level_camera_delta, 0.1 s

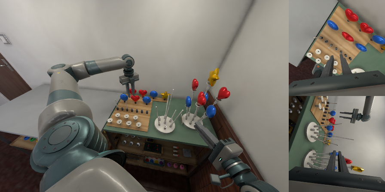R 264 410 283, -21 12 97, -2 -99 12, 9. L -104 456 593, 0 100 -2, 82 2 57, 26. Base. Head 46 38. Camera 650, 0 62 79, 100 0 0

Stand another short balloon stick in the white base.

R500500500500500500501 L454527506502500500500 B500500500 E499500
